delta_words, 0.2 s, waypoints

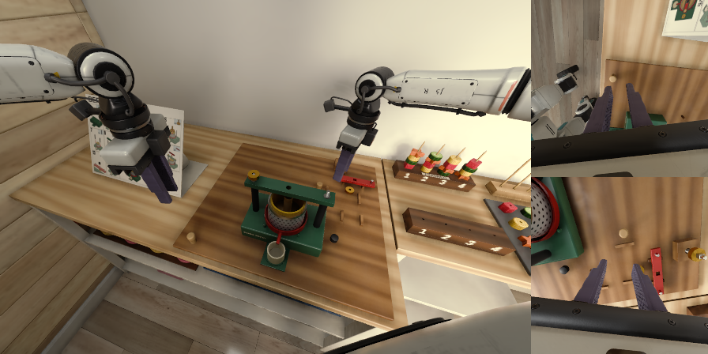R 235 413 436, 0 100 0, 60 0 80, 46. L -227 345 294, 0 100 0, 5 0 100, 25. Base. Head -14 45. Camera 549, 0 71 71, 100 0 0

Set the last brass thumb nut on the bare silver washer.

R right 33 down 36 away 11 tipaway 0 L right 0 B500500500 E501500
